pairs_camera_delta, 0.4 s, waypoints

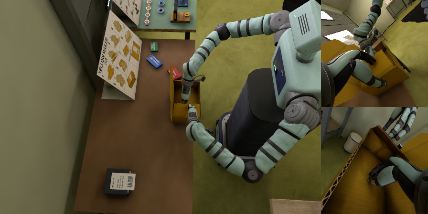R 139 -26 1496, 2 48 87, -32 83 -46, 3, tips 13 31 104, 18 48 105, 4 47 105. L 161 42 1375, 1 15 99, 10 98 -15, 60, tips 13 -3 105, 17 -76 105, 3 -76 105. Base. Camera 2183, -4 -42 -90

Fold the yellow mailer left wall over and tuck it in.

R: position x=+1 y=+3 z=+8 rotation rx=-0.1 ry=+0.0 rz=+0.0 grip=+9 thumb thumb_x=+1 thumb_y=-8 thumb_z=+2 index index_x=+0 index_y=+0 index_z=+0 middle middle_x=+0 middle_y=+0 middle_z=+0 | L: position x=+3 y=-1 z=+28 rotation rx=-6.7 ry=+1.7 rz=+3.1 grip=-8 thumb thumb_x=+0 thumb_y=-4 thumb_z=+0 index index_x=+0 index_y=+3 index_z=+0 middle middle_x=+0 middle_y=+4 middle_z=+0 | base forward=+0 left=+0 turn_left=+0.0
